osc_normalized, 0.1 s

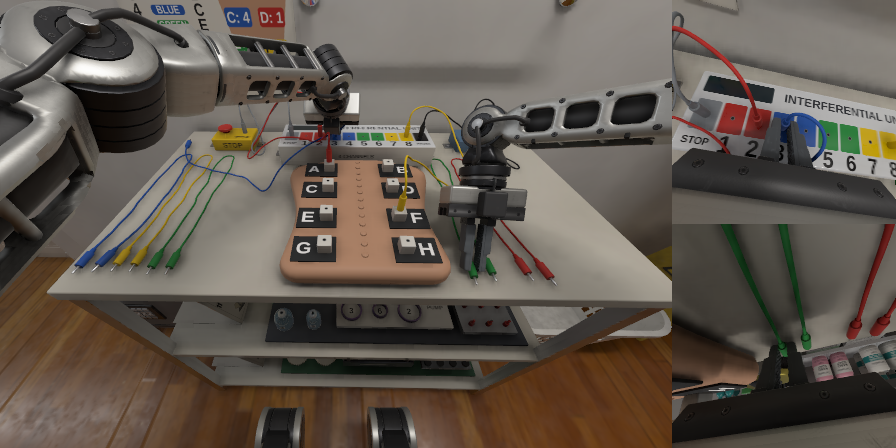R 353 -223 16, -64 6 -77, -9 -100 0, 11. L 702 3 79, 67 -4 -74, -5 -100 1, 11. Base. Head 0 46. Camera 121 0 345, 70 0 -72, 0 -100 0

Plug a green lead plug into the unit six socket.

[0.000, 0.000, 0.000, 0.000, 0.000, 0.000, 1.00, 0.000, 0.000, 0.000, 0.000, 0.000, 0.000, 1.00, 0.000, 0.000, 0.000, 0.000, 0.000]
